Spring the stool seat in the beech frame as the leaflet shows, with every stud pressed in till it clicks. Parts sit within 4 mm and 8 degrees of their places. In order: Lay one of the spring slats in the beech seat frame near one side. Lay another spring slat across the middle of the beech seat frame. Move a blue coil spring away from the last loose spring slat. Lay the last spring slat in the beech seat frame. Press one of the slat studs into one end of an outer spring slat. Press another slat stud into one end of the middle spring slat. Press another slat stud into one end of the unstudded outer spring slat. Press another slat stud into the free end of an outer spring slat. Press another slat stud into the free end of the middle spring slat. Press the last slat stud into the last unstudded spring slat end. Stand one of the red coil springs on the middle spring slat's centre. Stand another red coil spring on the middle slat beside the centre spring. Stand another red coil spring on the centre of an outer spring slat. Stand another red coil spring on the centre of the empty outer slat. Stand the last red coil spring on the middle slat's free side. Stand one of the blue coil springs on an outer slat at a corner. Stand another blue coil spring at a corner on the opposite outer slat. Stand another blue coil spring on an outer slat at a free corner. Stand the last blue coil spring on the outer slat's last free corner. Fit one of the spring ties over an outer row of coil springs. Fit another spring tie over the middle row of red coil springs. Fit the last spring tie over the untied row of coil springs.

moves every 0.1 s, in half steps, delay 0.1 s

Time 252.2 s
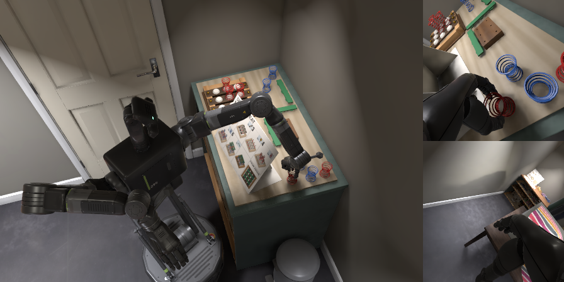C552 R440783361500600500568500426096t515488623i521606624m504606625r487607622l472604602e344729383 L567878489505598481522480405042t515481624i524424625m506424625r490460563l479461557e525773508

L496448501500498500500r500500497l500500498
L495422505502494500500t500487498l500500498
L489404514502488500500r500499497l500500498
L482392533502484500500
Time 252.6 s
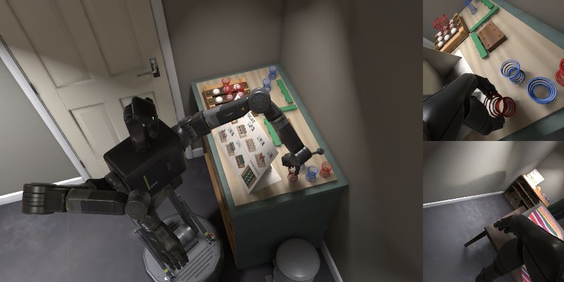C552 R440784361500600500568500426096t515488623i521606624m504606625r487607622l472604602e344729383 L567869489505598481524480405042t515481624i523424625m506424625r490460559l479460554e523767511

L474392554502482500500l500499499
L464406578503480503500r499499499l500499499
L456424595503478503500e445458580
L451448608503478503500e441466579
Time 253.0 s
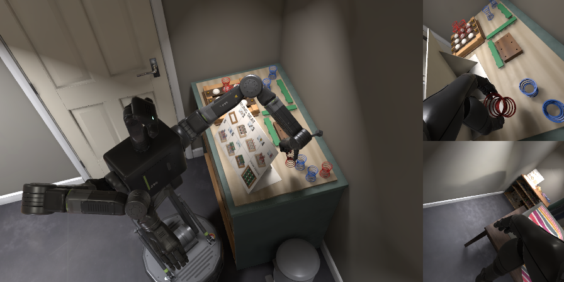C552 R440783361500600500568500426096t515488623i521606624m504606625r487607622l472604602e344729383 L563849499507598483535481408041t515481624i523425625m506424625r490459557l479459552e515757524

L448466613504476501500i500507499r500499499l500499499e441470573
L445484617505474503500e443476563
L447490619505474503500e444474551
L446494621505474503500e444476541
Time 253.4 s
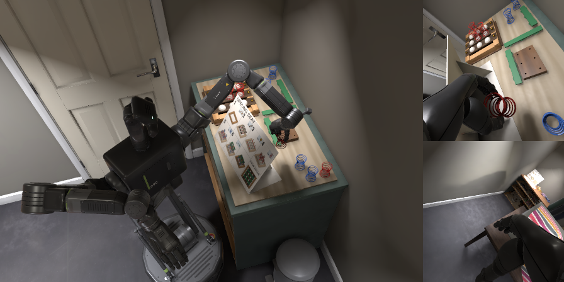C552 R440783361500600500568500426096t515488623i521606624m504606625r487607622l472604602e344729383 L553842521509599485549483415041t514481624i524425625m506424625r490458556l478458551e503750539

L446490621504472501500e443474535
L445486619503470503500
L448478615503468503500
L448470615505468503500
